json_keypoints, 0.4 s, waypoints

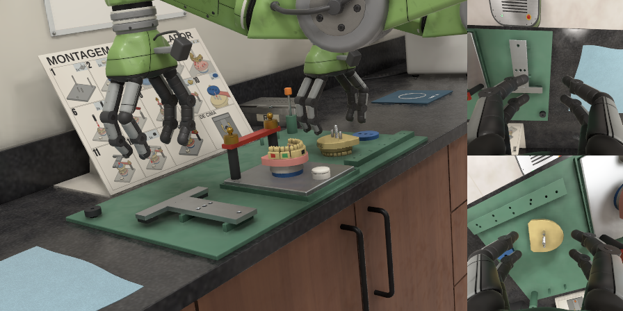R 480 -145 73, 0 0 -100, 33 94 0, 84, tips 18 -50 147, 18 50 147, -18 50 147, -18 -50 147. L 464 300 149, 0 0 -100, -3 100 0, 53, tips 18 35 146, 18 -35 147, -18 -35 147, -18 35 147. Base. Camera -194 808 327, 69 -68 -25, -72 -68 -13
{"right": {"points": [480.5, -144.7, 192.6, 462.9, -193.6, 72.6, 497.8, -95.5, 72.7], "thumb": [18.3, -50.1, 146.6], "index": [18.4, 50.0, 146.8], "middle": [-18.4, 49.9, 146.6], "ring": [-18.4, -50.1, 146.7]}, "left": {"points": [464.6, 299.9, 269.5, 463.0, 336.7, 149.5, 465.1, 263.5, 149.4], "thumb": [18.4, 34.7, 146.5], "index": [18.4, -34.5, 146.9], "middle": [-18.4, -35.1, 146.6], "ring": [-18.4, 35.0, 146.8]}, "base": [0.0, 0.0, 0.000]}

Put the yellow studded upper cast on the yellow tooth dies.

{"right": {"points": [478.9, -143.6, 157.7, 462.2, -192.1, 37.3, 497.1, -93.8, 38.0], "thumb": [18.3, -50.3, 146.5], "index": [18.4, 50.3, 146.7], "middle": [-18.4, 50.2, 146.6], "ring": [-18.4, -50.4, 146.7]}, "left": {"points": [464.7, 299.9, 269.4, 463.1, 336.7, 149.4, 465.2, 263.4, 149.3], "thumb": [18.4, 34.2, 146.5], "index": [18.4, -34.2, 147.0], "middle": [-18.4, -34.7, 146.7], "ring": [-18.4, 34.6, 146.8]}}
